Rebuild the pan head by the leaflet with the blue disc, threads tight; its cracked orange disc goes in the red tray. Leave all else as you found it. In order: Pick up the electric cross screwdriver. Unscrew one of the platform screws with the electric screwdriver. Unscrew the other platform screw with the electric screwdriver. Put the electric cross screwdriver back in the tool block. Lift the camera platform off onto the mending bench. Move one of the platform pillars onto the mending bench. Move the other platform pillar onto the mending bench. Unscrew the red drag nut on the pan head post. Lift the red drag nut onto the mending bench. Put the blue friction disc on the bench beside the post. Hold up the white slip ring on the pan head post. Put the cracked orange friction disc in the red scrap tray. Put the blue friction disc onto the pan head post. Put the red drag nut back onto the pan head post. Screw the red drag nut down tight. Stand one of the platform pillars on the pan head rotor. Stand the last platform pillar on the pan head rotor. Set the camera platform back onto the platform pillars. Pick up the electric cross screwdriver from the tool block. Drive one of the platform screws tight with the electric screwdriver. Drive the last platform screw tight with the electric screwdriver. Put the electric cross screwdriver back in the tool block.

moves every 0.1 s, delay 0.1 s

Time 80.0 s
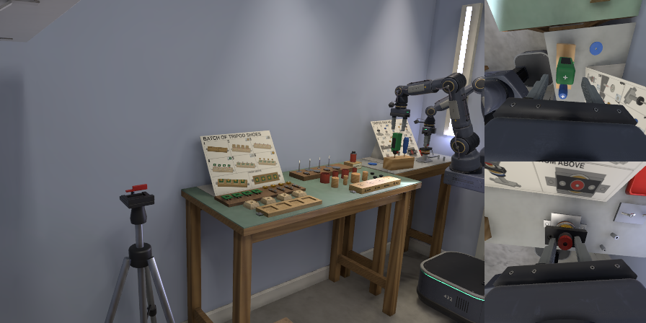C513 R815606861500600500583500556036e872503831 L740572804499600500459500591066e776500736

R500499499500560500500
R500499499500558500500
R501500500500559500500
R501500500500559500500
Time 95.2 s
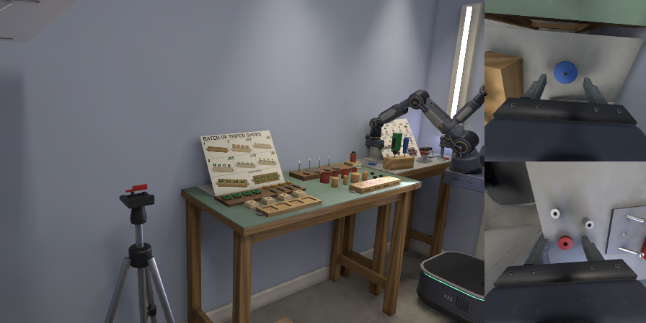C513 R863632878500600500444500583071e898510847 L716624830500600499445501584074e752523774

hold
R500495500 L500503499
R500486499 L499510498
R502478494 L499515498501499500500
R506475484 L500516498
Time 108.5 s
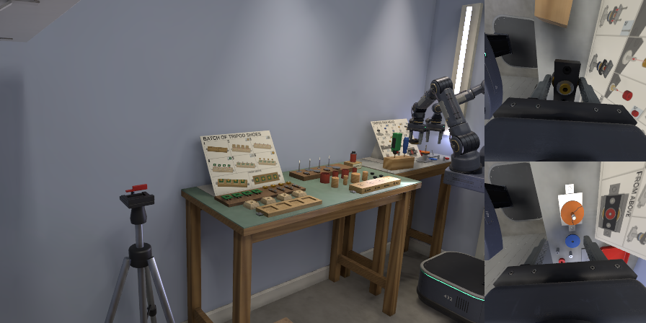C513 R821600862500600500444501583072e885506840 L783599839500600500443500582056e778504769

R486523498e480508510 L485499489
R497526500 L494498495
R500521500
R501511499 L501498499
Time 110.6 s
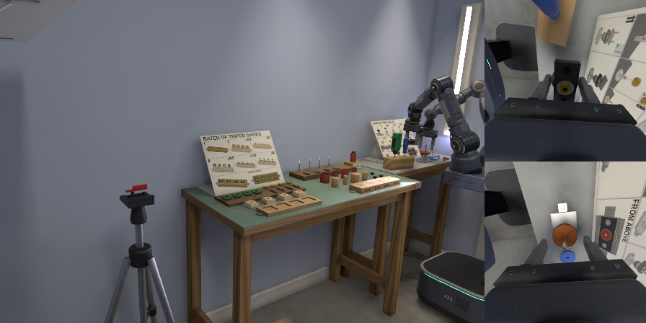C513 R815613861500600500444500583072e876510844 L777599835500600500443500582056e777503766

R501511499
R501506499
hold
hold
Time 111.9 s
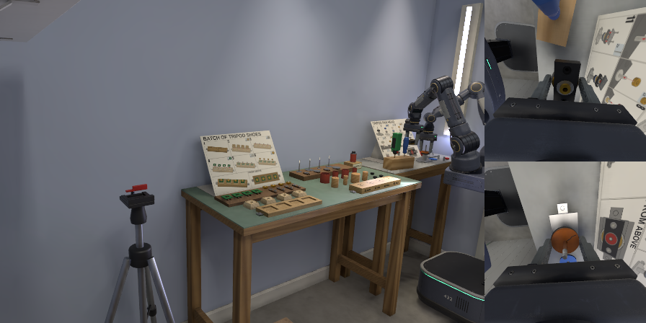C513 R815617861500600500444500583055e875511845 L777599835500600500443500582056e777503766

R500473499
R500469499
R503470503500501500500
R507473509500502500500
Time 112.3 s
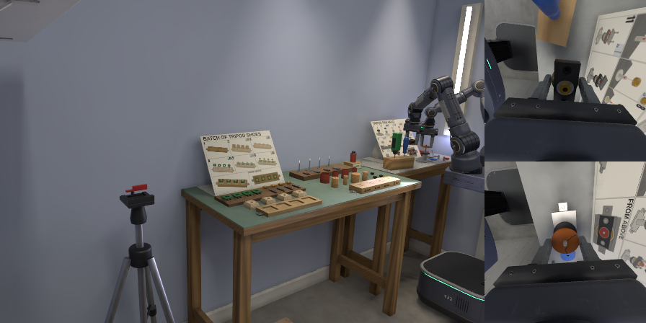C513 R815604861500600500445500583055e880507842 L777599835500600500443500582056e777503766

R516479522500505500500
R526486536500509500500
R532492547500512500500
R532498552500513500500
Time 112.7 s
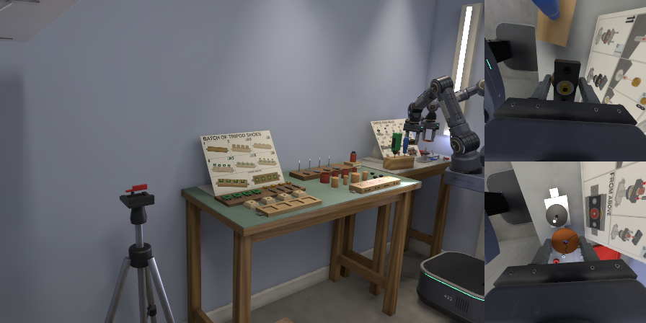C513 R824598874500600500454500589055e887506841 L777599836500600500443500582056e777503766

R527506556501514500500
R520516556501514500500
R513526555501514500500
R507533554500514500500
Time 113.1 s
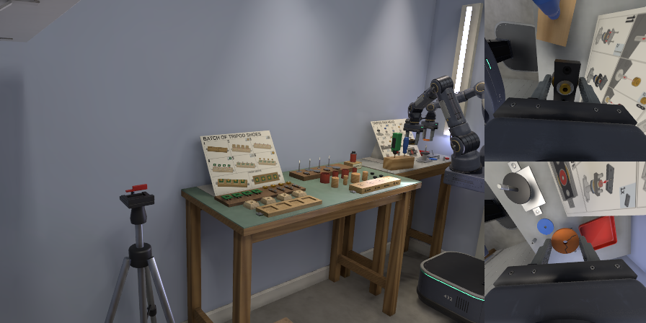C513 R832604898500600500473500596055e886512850 L777599836500600500443500582056e777503766

R502536550500514500500
R499535545501512500500
R499528536502509500500
R499521526501507500500
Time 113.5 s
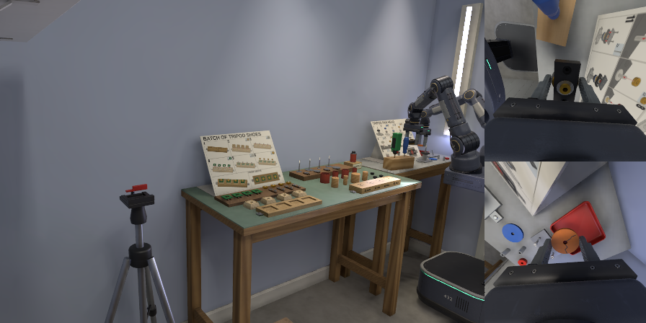C513 R833618917500600499489501599055e878526862 L777599836500600500443500582056e777503766

R499511514501504501500
R499505506
R500500501
hold
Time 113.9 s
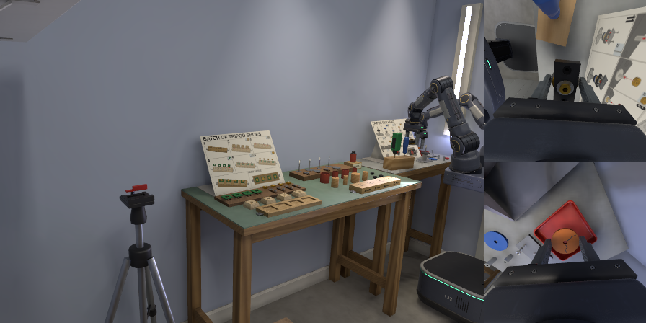C513 R833621921500600500493500600055e877529865 L777599836500600500443500582056e777503766

hold
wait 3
R499507501
R498515503
R499519502
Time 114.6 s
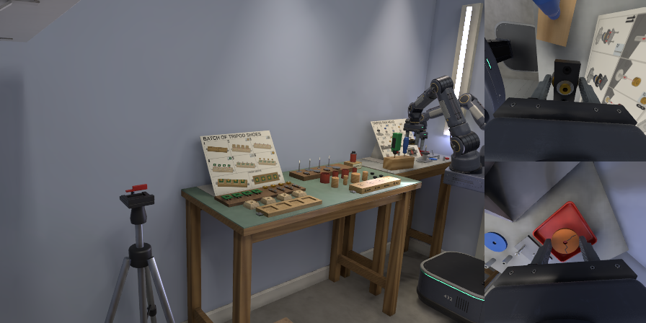C513 R832624922500600500493500600055e876531866 L777599836500600500443500582056e777503766

R500518500
R501514499
R501509499
R500505499
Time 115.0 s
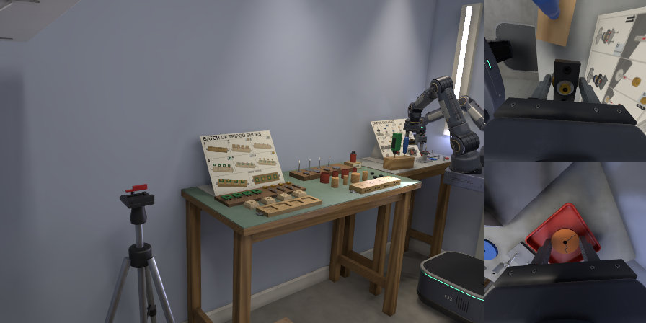C513 R832631922500600500493500600055e875534868 L777599836500600500443500582056e777503766

hold
hold
R500500499500500500519
hold
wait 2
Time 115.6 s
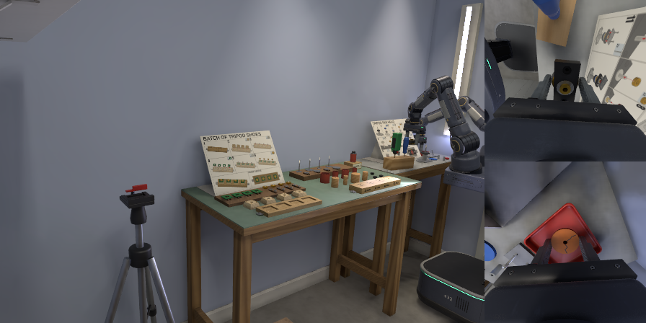C513 R832631922500600500493500600055e875534868 L777599836500600500443500582056e777503766

hold
hold
R501497499
R501488499
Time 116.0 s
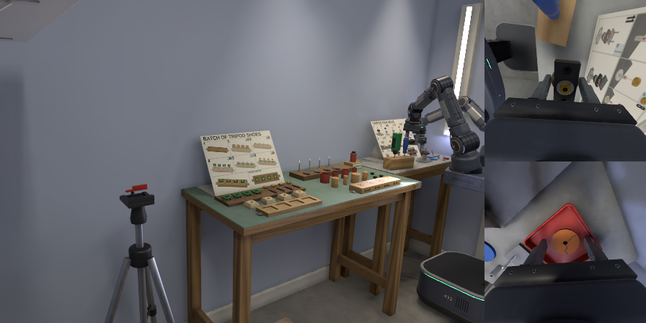C513 R832631922500600500493500600074e875534868 L777599836500600500443500582056e777503766

R500478499
R500467498500498500500
R500463493500495500500
R502469475500490500500
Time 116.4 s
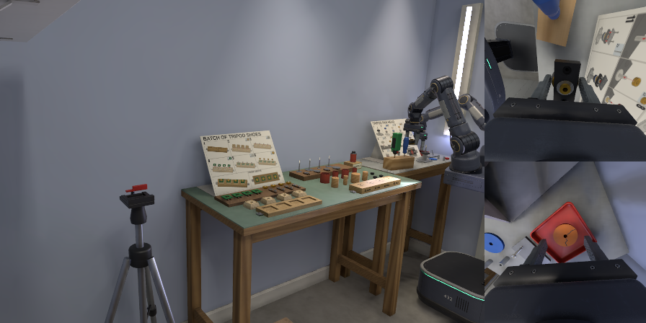C513 R832620921500600500490500599074e877529865 L777599836500600500443500582056e777503766

R505481455500487500500
R507490442500485500500
R507496438500484500500
R506500438500483499500
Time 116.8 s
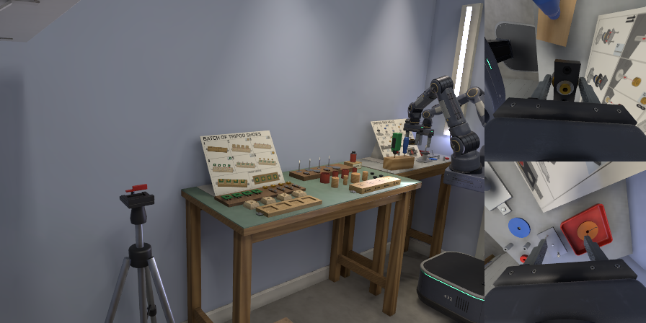C513 R834615904500600500473500596074e883519857 L777599835500600500443500582056e777503766

R506503440500483499500
R506510448499485500500
R505517457499487500500
R503519472499490500500
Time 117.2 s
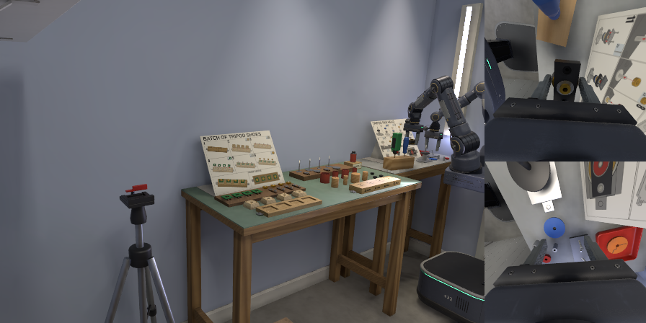C513 R837619879500600500450500586074e888510847 L777599835500600500443500582056e777503766

R501516487500493500500
R501511496
hold
hold
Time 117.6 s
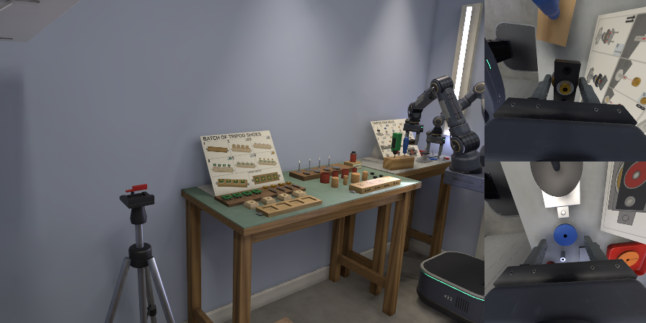C513 R837624876500600500444500583074e887511848 L777599836500600500443500582056e777503766

hold
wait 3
R500506500
R501514500
R501517500
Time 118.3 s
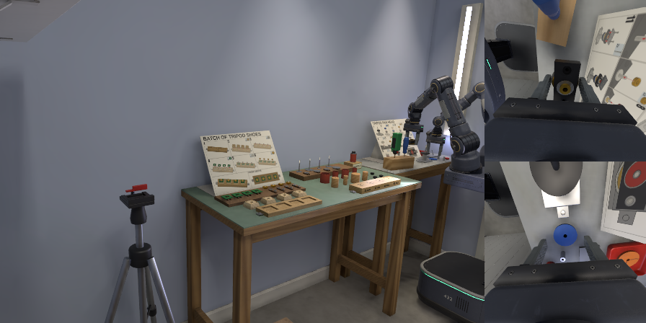C513 R837625876500600500444500583074e886512850 L777599835500600500443500582056e777503766

R501515499
R500511499
R500508499
R500504499
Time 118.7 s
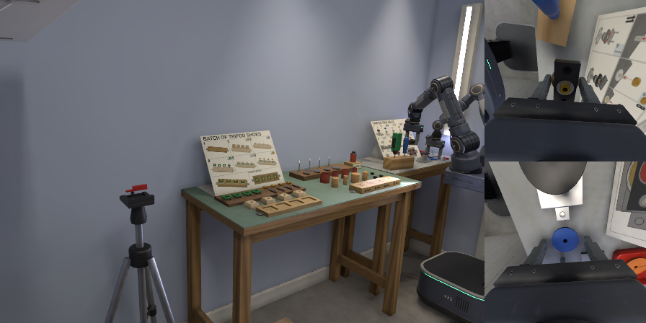C513 R837631876500600500444500583074e884514852 L777599836500600500443500582056e777503766

hold
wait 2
R500499499500500500470
hold
hold
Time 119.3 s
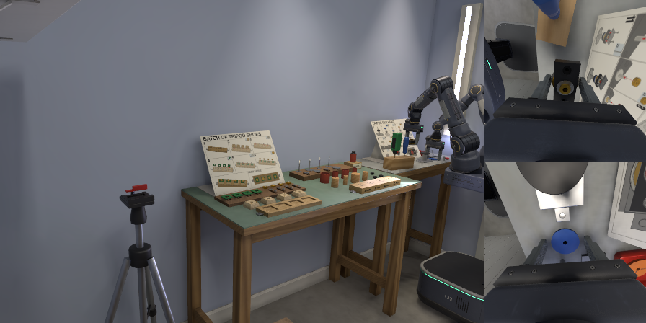C513 R837632876500600500444500583074e883515852 L777599836500600500443500582056e777503766

hold
hold
hold
hold
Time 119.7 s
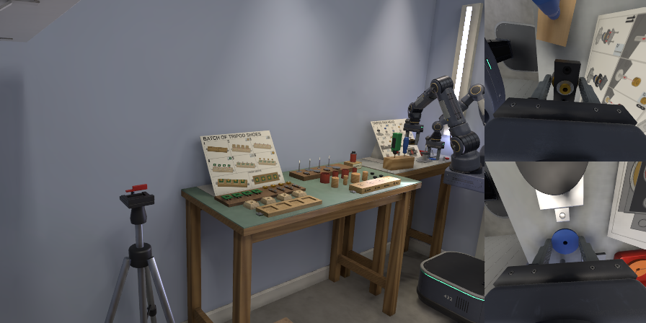C513 R837632876500600500444500583052e883515852 L777599836500600500443500582056e777503766

hold
R500494499
R500485499
R499474499
R497467497
R492460493
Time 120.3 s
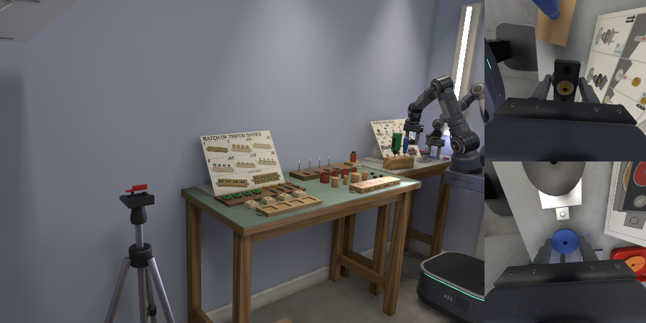C513 R837627876500600500444500583052e886512850 L777599836500600500443500582056e777503766

R485456489
R478452484
R473455480
R468464478
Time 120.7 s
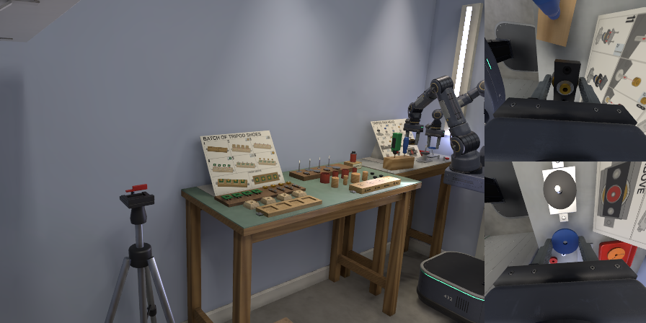C513 R830607871500600501444500583052e889506840 L777599836500600500443500582056e777503766

R466481476
R470493478
R477500483
R487502490
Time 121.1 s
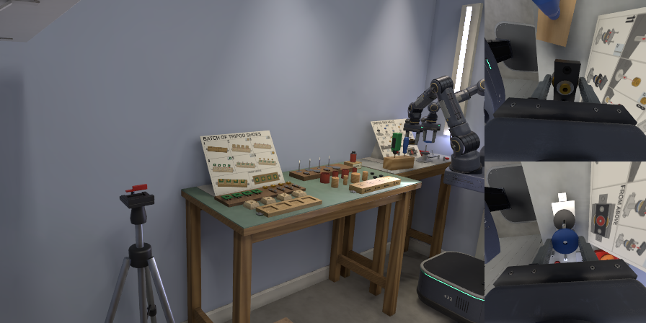C513 R817600862501600500444500583052e883506840 L777599836500600500443500582056e777503766

hold
hold
hold
hold
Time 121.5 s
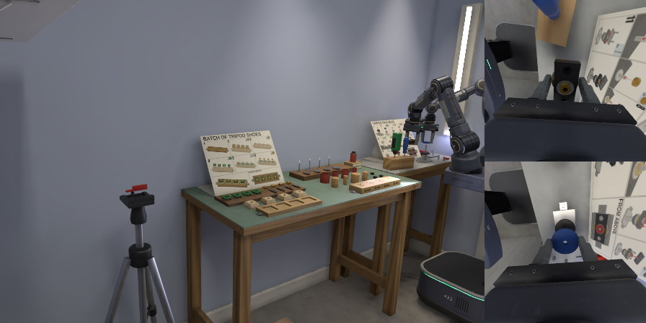C513 R815600861500600500444500583052e882506840 L777599836500600500443500582056e777503766

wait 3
R500505499
R500509499
R500510499
R500507499
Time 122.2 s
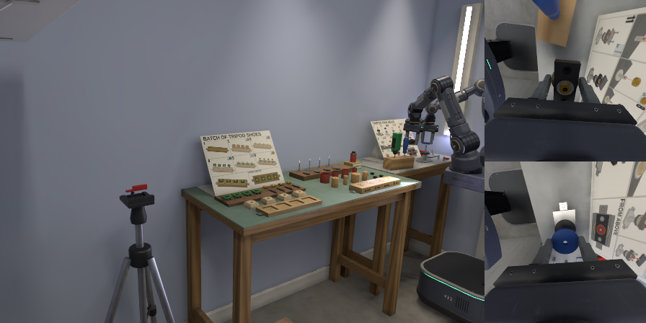C513 R815602861500600500444500583052e881506841 L777599835500600500443500582056e777503766

R501504499
hold
hold
hold
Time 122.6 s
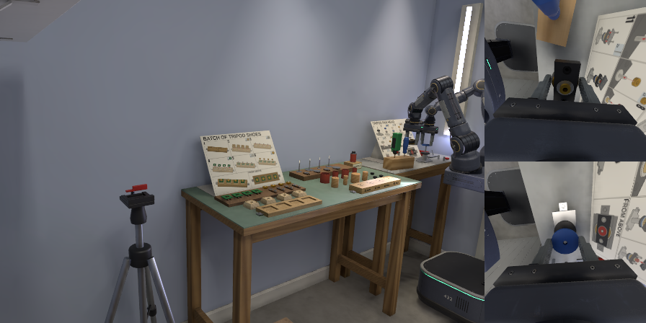C513 R815604861500600500444500583052e880507841 L777599835500600500443500582056e777503766

R500504499
R500510499
R500517499
R501520499
R501519499
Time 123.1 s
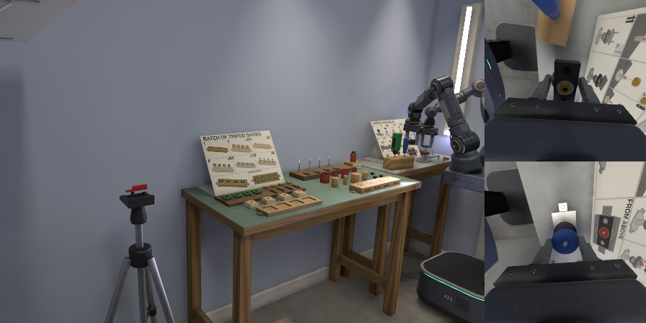C513 R815608861500600500444500583052e878508843 L777599835500600500443500582056e777503766

R501516499
R500512499
R500509500
hold
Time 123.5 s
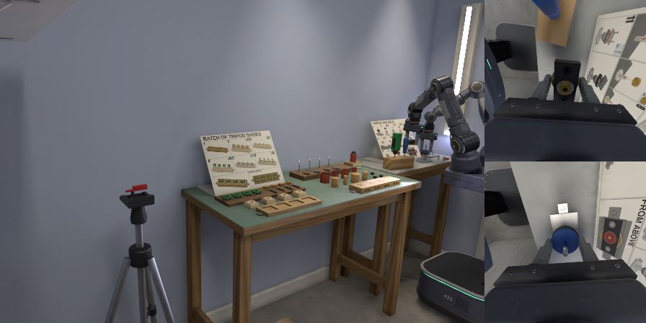C513 R814616861500600500444500583052e875510845 L777599835500600500443500582056e777503766

hold
hold
R501499499500500500511
hold
hold
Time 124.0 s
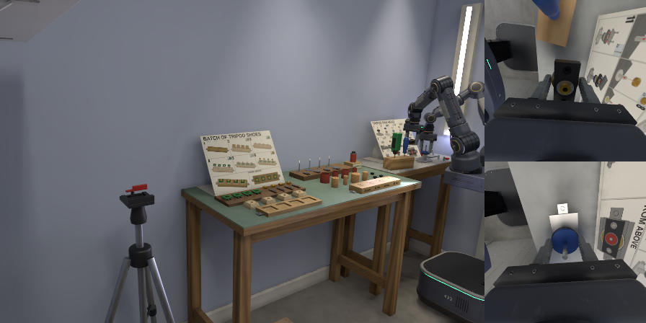C513 R815617861500600500444500583051e875510845 L777599835500600500443500582056e777503766

hold
hold
hold
R500498499
R500489499
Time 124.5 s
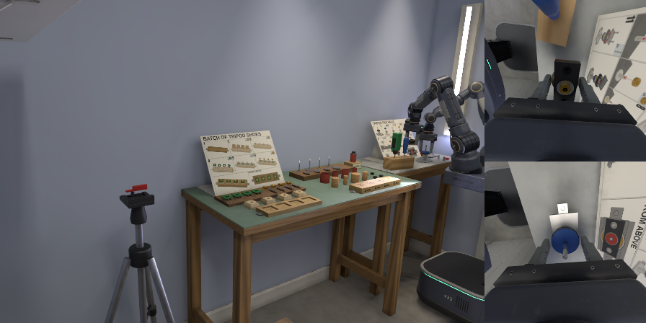C513 R815617861500600500444500583062e875510845 L777599835500600500443500582056e777503766

R500478499
R501469499
R503466501 L502499500
R511473507 L508499504
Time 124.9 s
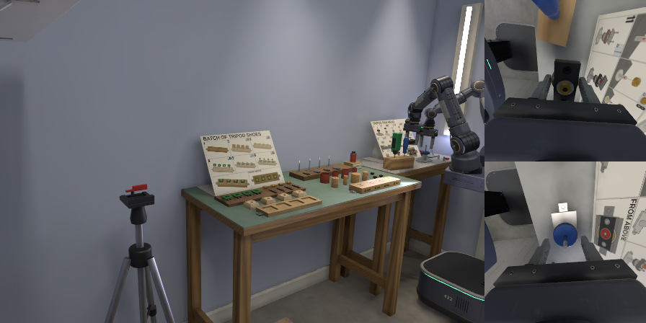C513 R815605861500600500444500583062e880507842 L777599836500600500443500582056e777503766

R522487514 L516499510
R536501524 L526500516
R545510530 L534500521
R550516530 L540500525
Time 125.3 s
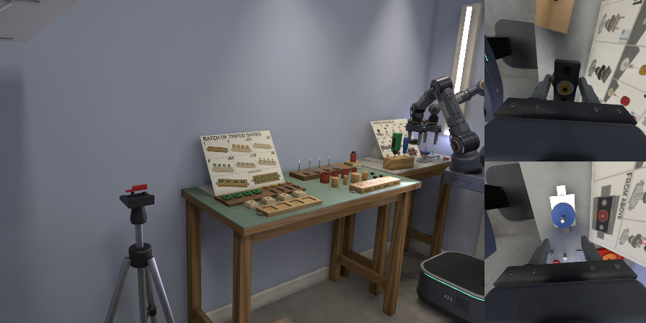C513 R828604870500600500444500583062e889506841 L787600842500600500443500582056e780505773

R551518526 L543500527
R552522520 L543501527
R552527513 L541501526
R548529504 L536500523
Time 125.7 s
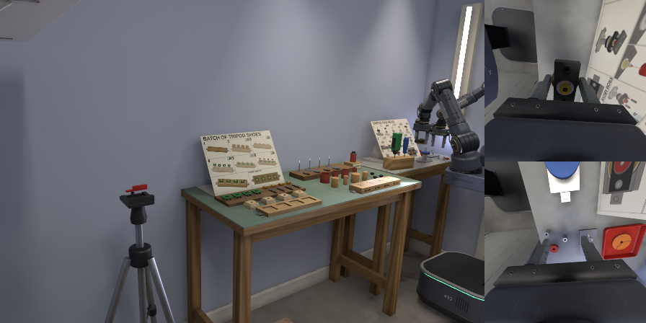C513 R849614879500600500444500583062e898507841 L804600854499600500443500582056e788508785

R541527497 L530500519
R530521495 L523500514
R519513495 L515500508
R509506496 L508499504
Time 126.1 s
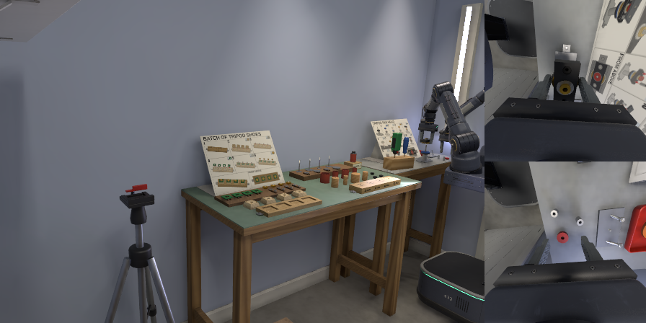C513 R862623879500600500444500583062e901507841 L814601860499600500443500583056e793511791

hold
R500499499
L499498498
hold
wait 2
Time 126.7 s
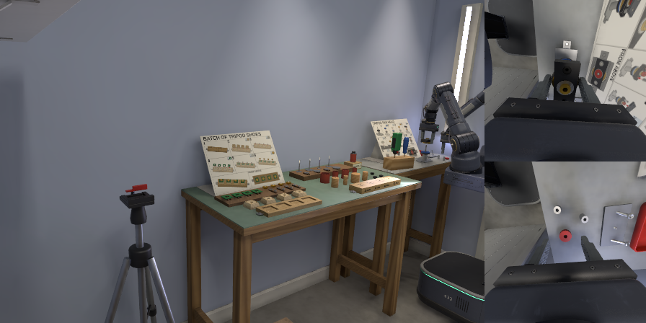C513 R863624878500600500444500583062e902507841 L815601861500600500443500582056e793512792

hold
hold
L499498498
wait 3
R500506499500500500482 L499503499
R500513499 L499507498
R499517499 L499508498e502502503
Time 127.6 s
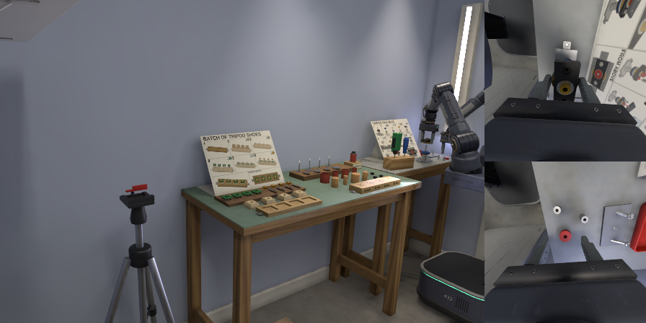C513 R863625878500600500444500583062e901508843 L815602861500600500443500582056e793512792

R499515499 L499505498e503501502
R500511498
R500508498
hold
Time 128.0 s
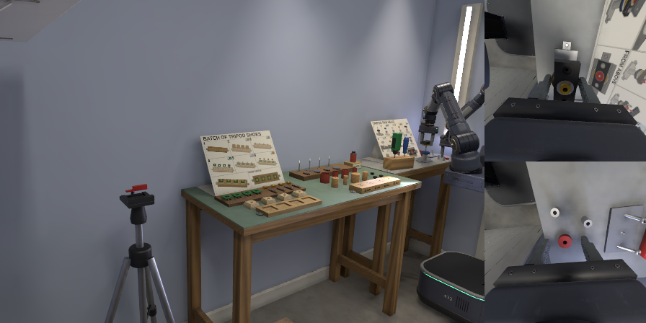C513 R863631878500600500444500583062e899511847 L815604861500600500443500582056e794512792

hold
R500499499
hold
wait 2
L500503499
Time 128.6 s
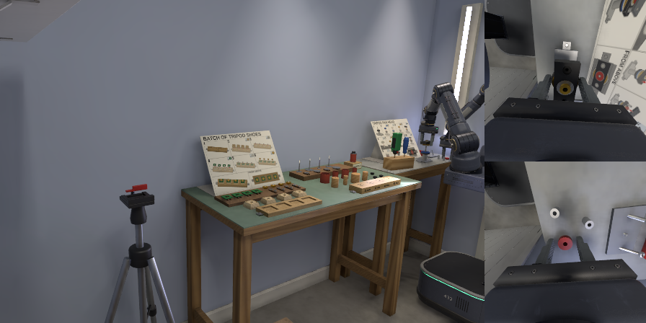C513 R863632878500600500444500583044e899511847 L815604861500600500443500582056e794512792

L500507499
L500510499
L500508499
L500508499
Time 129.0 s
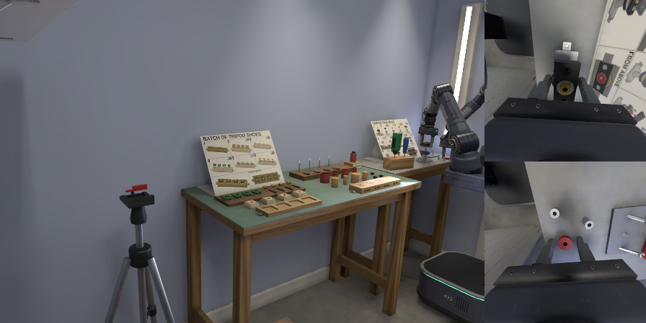C513 R863632878500600500444500583044e899511847 L815608861500600500443500582056e794513794

L500507499
L500506499
L500504499
L499502499
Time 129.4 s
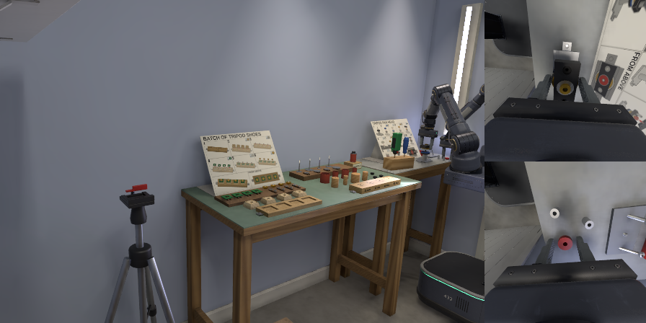C513 R863632878500600500444500583044e899511847 L815612861500600500443500582056e794514795

hold
hold
hold
L500502499
L500506499
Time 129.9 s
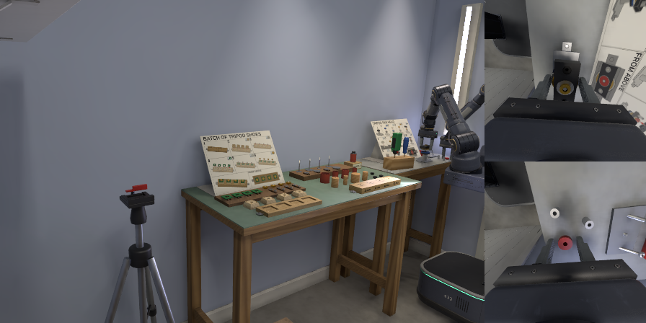C513 R863632878500600500444500583044e899511847 L815612861500600500443500582056e794515795

L500508498
L500506498
L499503499
L499500499
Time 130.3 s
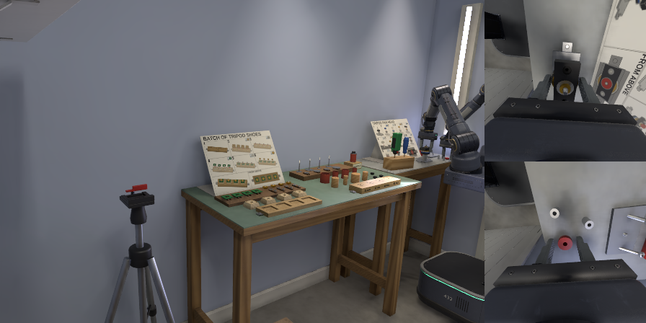C513 R863632878500600500444500583044e899511847 L815615861500600500443500582056e794516797

hold
hold
R500499499500500500472 L500500499500500500511
hold
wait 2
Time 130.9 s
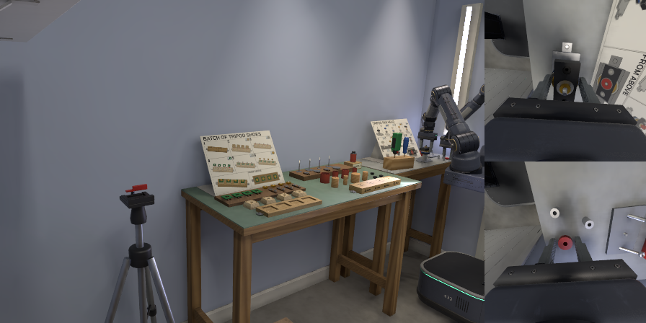C513 R863632878500600500444500583026e899511847 L815615861500600500443500582056e794516797

hold
hold
R499493499 L500493498
R499482498 L500483498
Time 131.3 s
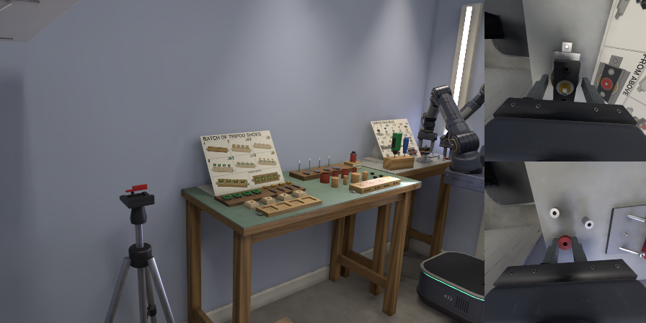C513 R863631878500600500444500583025e899510847 L815615861500600500443500582067e794516797

R496473496500496500500 L500473498
R490471492500489500500 L499466497
R482474487500480500500 L493465491500501500500
R475476481500472500500 L483469480
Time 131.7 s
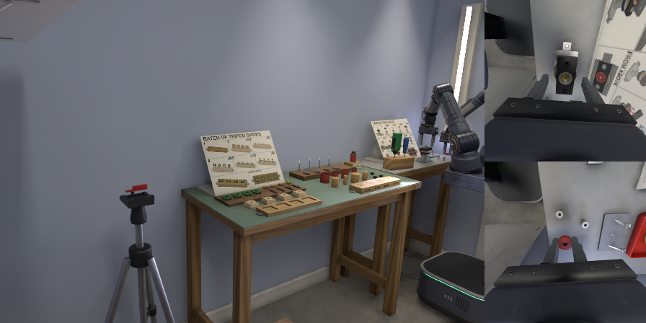C513 R860621876500600500433500574025e902507840 L814602860500600500444500583067e793511791

R470475477500467500500 L472473468500502500500
R468475476500465500500 L466474460500503500500
R468476478500465500500 L464474458500503500500
R468477479500465500500 L463474457500503500500
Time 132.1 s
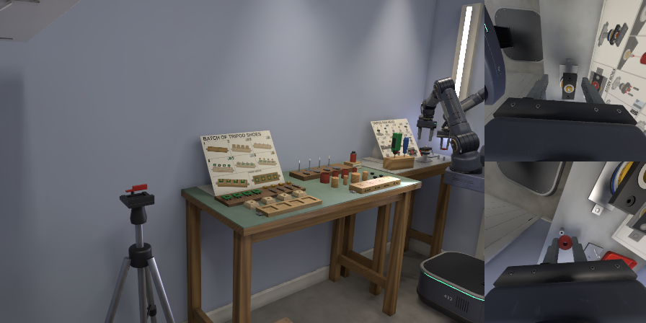C513 R847611867500600500406500533025e901504837 L801591845500600500447500585067e785503774

R468479482499465501500 L462475458500503500500
R467482484499465501500 L460476458499503500500
R466485488500465500500 L457479461499503500500
R463487492500465500500 L454481463499503500500
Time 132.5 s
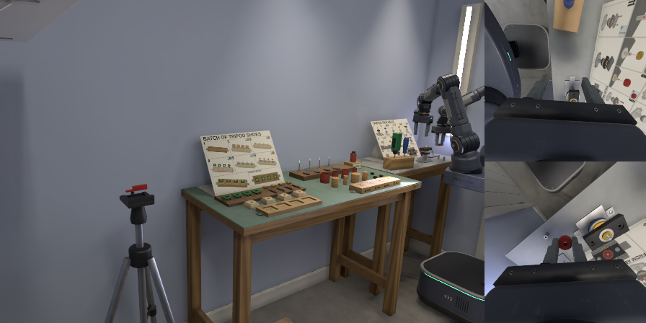C513 R833603860500600500401500483025e897505839 L784582828500600500451500587067e780499753

R462491496500467500500 L452484466499503500500
R463494500500468500500 L449486469500503500500
R469497502500473501500 L446489471500503500500
R477499503500481501500 L445490473500503501500
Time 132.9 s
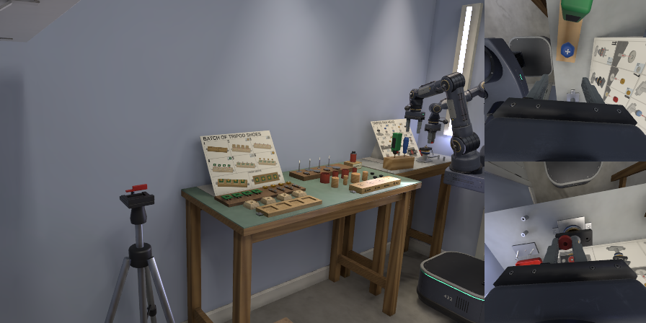C513 R819601860501600500416500445025e890508845 L766577817501600501454500589067e778499743

R487500502500489500500 L448491475499503501500
R495499501 L452491476499503501500
L461493480
L472495486500501500500
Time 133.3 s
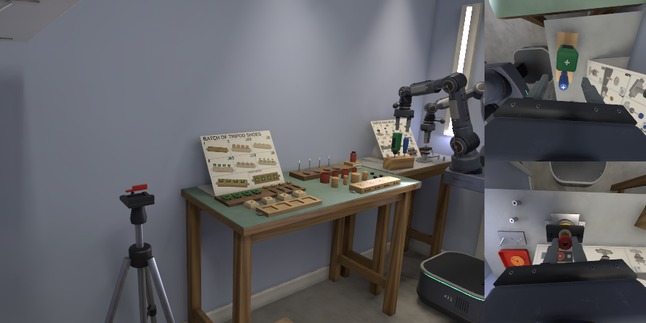C513 R814600861501600500425500434025e885511848 L743573806500600500458500591067e777499737

L485497493500501500500
L494499497
hold
hold
